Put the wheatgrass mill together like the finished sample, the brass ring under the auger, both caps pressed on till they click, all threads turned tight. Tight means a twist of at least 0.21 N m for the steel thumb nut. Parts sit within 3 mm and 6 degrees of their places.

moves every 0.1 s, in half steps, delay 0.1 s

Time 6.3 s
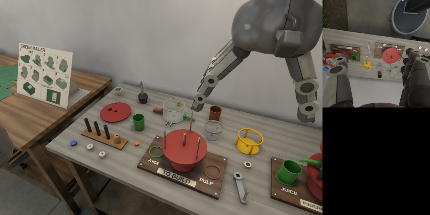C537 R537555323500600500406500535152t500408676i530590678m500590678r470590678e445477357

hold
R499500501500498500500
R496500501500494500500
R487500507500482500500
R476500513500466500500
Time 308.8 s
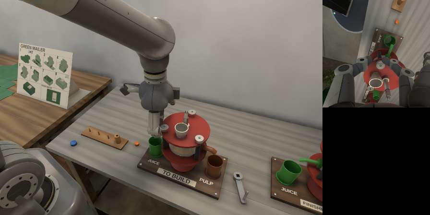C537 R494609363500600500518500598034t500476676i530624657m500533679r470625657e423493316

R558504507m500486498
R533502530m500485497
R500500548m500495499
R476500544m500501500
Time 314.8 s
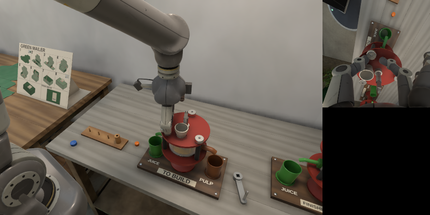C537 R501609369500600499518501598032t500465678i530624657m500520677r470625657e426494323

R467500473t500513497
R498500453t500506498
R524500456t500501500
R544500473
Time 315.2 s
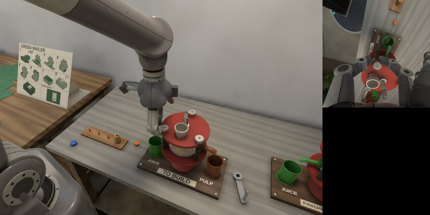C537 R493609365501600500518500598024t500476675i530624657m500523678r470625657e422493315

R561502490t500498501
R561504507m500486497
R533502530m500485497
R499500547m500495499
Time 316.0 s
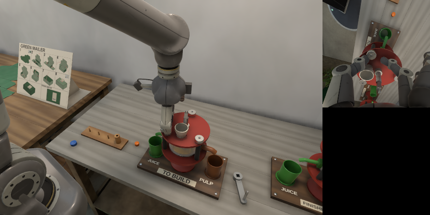C537 R499609370500600499518501598036t500464678i530624657m500523678r470625657e425493321

R465500473t500513497
R498500453t500506498
R525500455t500501500
R547502473
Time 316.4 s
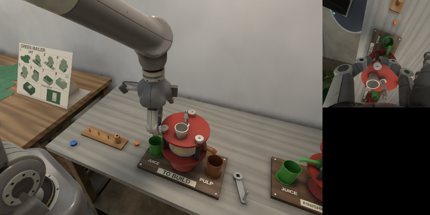C537 R493609365501600500518500598024t500476675i530624657m500523678r470625657e421493315

R561502490t500498501
R558504507m500486498
R533500530t500499500m500485497
R500498548m500495499
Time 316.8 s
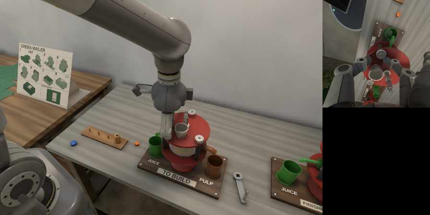C537 R503609363500600500518500598029t500475676i530624657m500527679r470625657e426494321

R475500545m500501500
R455500526
R438502511t500505499
R436502496t500510498
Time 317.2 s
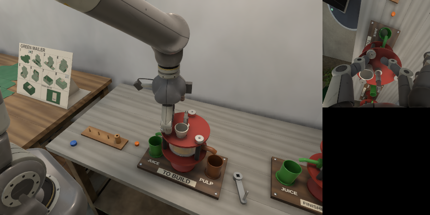C537 R499609369500600499518501598035t500465677i530624657m500523678r470625657e425493321

R466502475t500512497
R500502452t500505499
R525500455t500501500
R544500473
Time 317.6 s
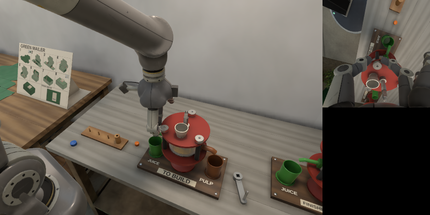C537 R493609364500600500518500598028t500476675i530624657m500527679r470625657e422493315

R561500490t500499501m500493499
R559502508m500486497
R533502530t500499500m500484497
R502500547m500494499e507506535
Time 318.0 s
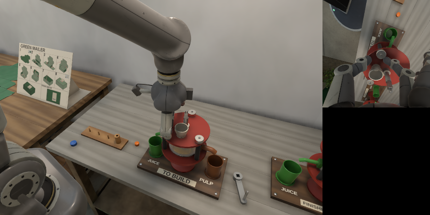C537 R503609363500600500518500598029t500475676i530624657m500527679r470625657e426494321

R476500544m500500501
R455500528m500503501
R438502511t500505499
R434502496t500510498
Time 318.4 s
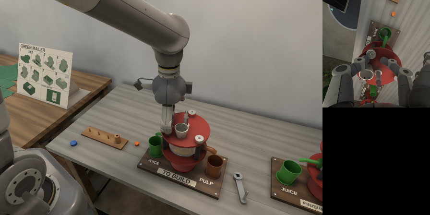C537 R499609369501600499518501598035t500465677i530624657m500522678r470625657e424493322

R462502476t500512498
R500500452t500506499
R527500453t500501500
R544500473t500499500
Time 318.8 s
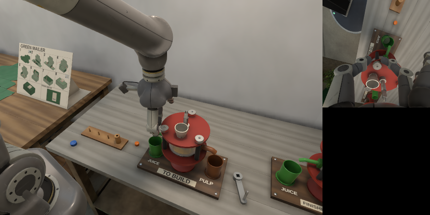C537 R493609364500600500518500598027t500476676i530624657m500526679r470625657e422493315

R561502490m500493498
R564502507m500486496
R537502520500496500500t500497500m500487496
R504500518501482499500m500498499
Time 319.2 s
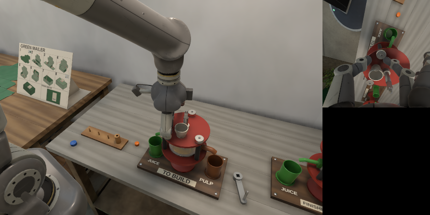C537 R503609363500600500518500598028t500475676i530624657m500526679r470625657e426494322

R489500509501472499500m500503501
R486500503503468500500
R484500504503466500500
R484500504503466500500
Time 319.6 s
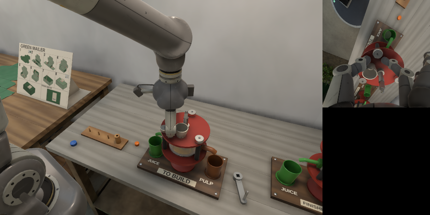C537 R502610366500600501496499600030t500472676i530624657m500525678r470625657e426494322

R484500501503468500500m500501500
R484504501503468500500
R489506503501474501500
R493504501
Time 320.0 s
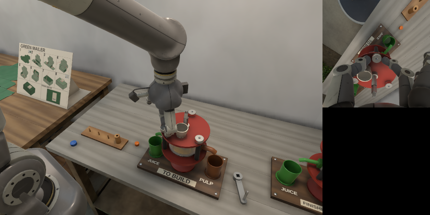C537 R499610366500600503474497597030t500472676i530624657m500526678r470625657e425493320

hold
hold
Rt500504500m500495500
hold
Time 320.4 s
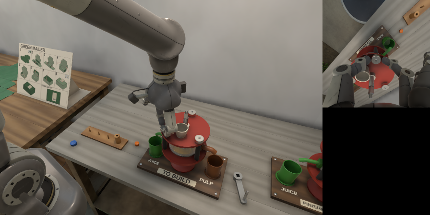C537 R498610366499600503469497595031t500472676i530624657m500526678r470625657e424493320

Rt500504500m500495500
Rt500504500m500499500
Rt500503499m500494498r500499501
Rt500511496i500496503m500481493r500495505
Rt500519493i500494505m500469486r500493506
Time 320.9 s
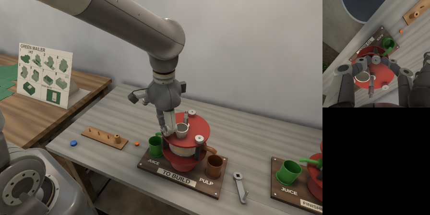C537 R498610366499600503469497595024t500475676i530624657m500522678r470624657e424493320

Rt500521491i500492506m500466483r500493506
R500502500501506501500t500522491i500492506m500467484r500492506
R500502500501518501500i500492506r500492506
R500502500500526500500t500521492i500492505r500492506
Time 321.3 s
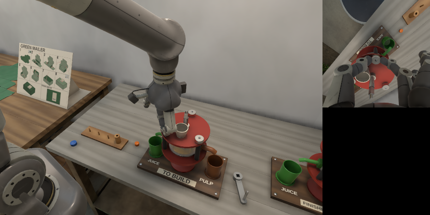C537 R498610366499600503472497596021t500476675i530615664m500520677r470615665e425493320

R500502500500528500500i500492505r500492505
R499502501501530501500i500492505m500467484r500492505
R499502501503532500500
R499502501500530500500i500493504r500494503
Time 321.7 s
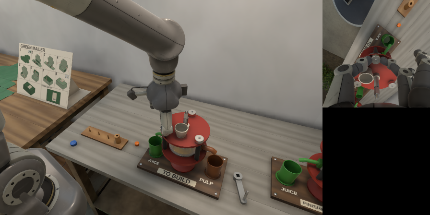C537 R498610366500600504493496600020t500476675i530606670m500520677r470606671e424493320

R499502501500530500500i500493504
R499502501500532500500i500493504r500496502
R500502500500532500500i500494503r500495502
R500502500500528500500
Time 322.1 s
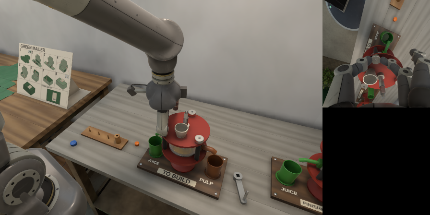C537 R498610366501600503515497599021t500476675i530598675m500520677r470600674e424493319

R499502501501520501500
R499502501501514501500r500497501
R500502500500512500500
R499502501500512500500
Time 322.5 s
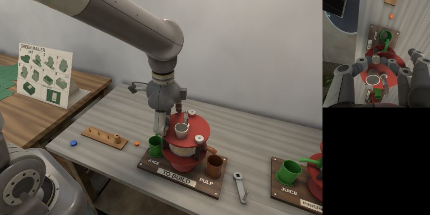C537 R498610366501600503527497596021t500476675i530595676m500520677r470595676e424493319

R499502501500512500500
R500502500500512500500
R500502500500512500500
R499502501501512501500
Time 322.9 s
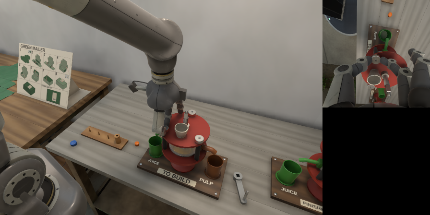C537 R498610366501600503534497594021t500476675i530595676m500520677r470594676e424493319

R500500500500500500500
hold
hold
hold
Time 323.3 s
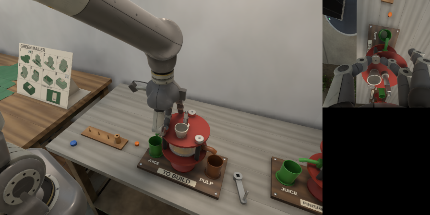C537 R498610366501600503533497594021t500476675i530595676m500520677r470594676e424493319

hold
R500500500500514500500
R500502500503526500500
R499502501503530500500
R497502503500532500500
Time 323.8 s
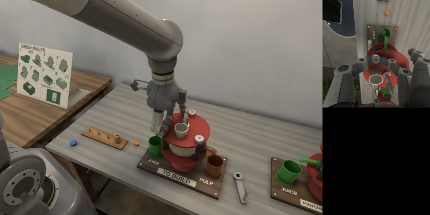C537 R499610366502600504544496590020t500476675i530595676m500520677r470594676e424493319

R496502504500530500500
R496502504500530500500
R496502504500530500500
R494502506500528500500
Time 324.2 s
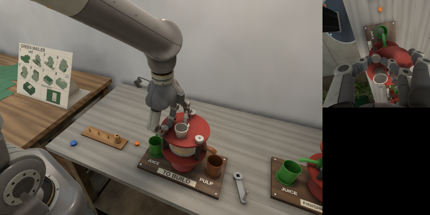C537 R499610366503600503563496578020t500476675i530595676m500520677r470594676e424493318

R496500504500518500500
hold
hold
R500500500
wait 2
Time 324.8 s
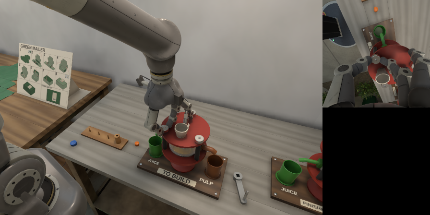C537 R499610366503600503570496571020t500476675i530595676m500520677r470594676e423493318

hold
R499500501t500518493m500472488
Rt500508498m500488496
R497500503t500499500m500501500
Rt500498500m500502500
Rt500497500m500502500
Rt500497500m500503500
hold
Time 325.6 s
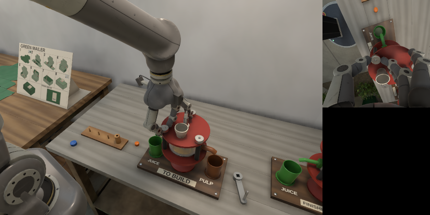C537 R498610367503600502570496571028t500472676i530595676m500524678r470594676e423493318

Ri500505498m500503500r500506497
Ri500517491m500503500r500518491
R500498500t500499500i500520488r500520489
R500496500i500518488r500518488
R500496500i500514490r500513490
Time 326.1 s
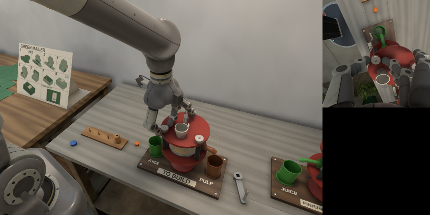C537 R498610367503600502571496571032t500471676i530609669m500527678r470610669e423493318

Ri500509493r500510492
Ri500505496
hold
Ri500503497
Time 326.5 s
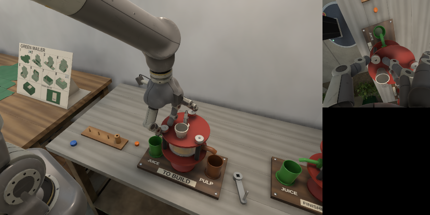C537 R498610367503600502571496571033t500471676i530622659m500527678r470624658e423493318

R500492500r500501499
R500480500
R500476500i500504497
R496478501500502500500t500498500m500502500
R482486513500504500500i500502498
